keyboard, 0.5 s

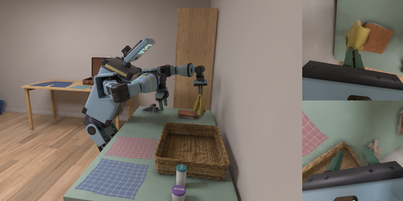R 91 413 1425, 18 96 22, 42 -27 87, 58. L 430 411 1821, 9 100 -2, -98 10 19, 4. Base. Camera 622, 0 25 97, 100 -1 0

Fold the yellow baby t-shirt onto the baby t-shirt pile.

L> x4
